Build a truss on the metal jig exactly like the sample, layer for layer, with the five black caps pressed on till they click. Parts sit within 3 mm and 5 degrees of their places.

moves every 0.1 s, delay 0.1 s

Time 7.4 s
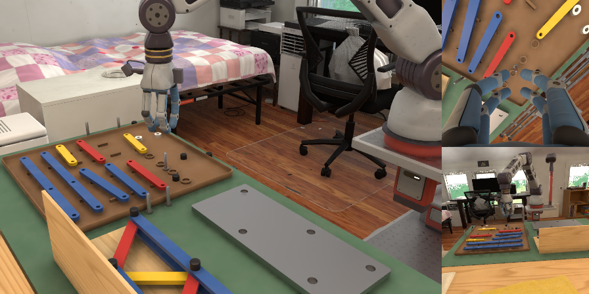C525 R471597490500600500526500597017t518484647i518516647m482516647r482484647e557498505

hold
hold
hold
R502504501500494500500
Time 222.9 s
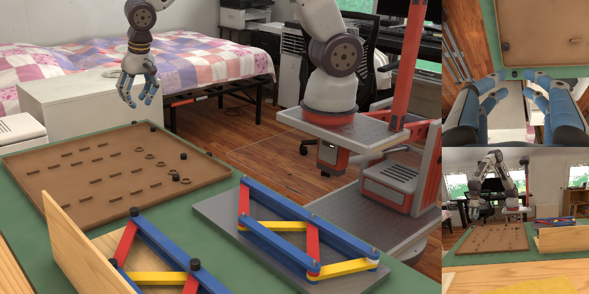C525 R444605560488598513421499439027t519478647i518521647m482521646r482479647e525487564

R487521517
R493521508501500501500
R498516502
R500511500
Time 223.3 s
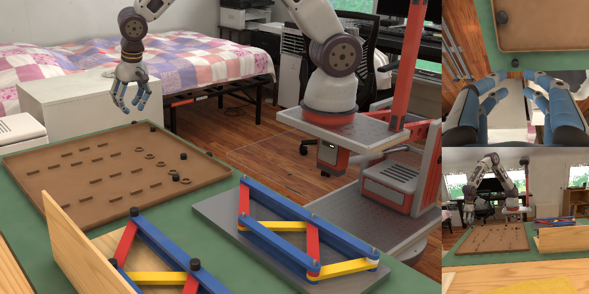C525 R437615568488598516421500438027t519478647i518521647m482521646r482479647e517494567

R500505500
hold
hold
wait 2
R501504500
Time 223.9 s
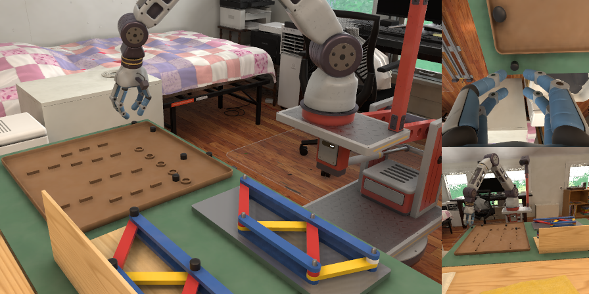C525 R437617568487598516421500438027t519478647i518521647m482521646r482479647e516494566

R501508500
R500512501
R500513501
R500511500
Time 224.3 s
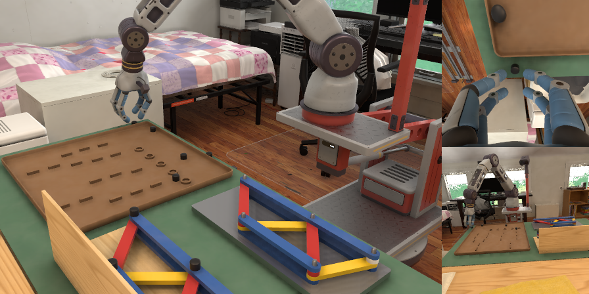C525 R437620569487598516421500438027t519478647i518521647m482521646r482479647e515496566

R500507500
R500504500
hold
hold
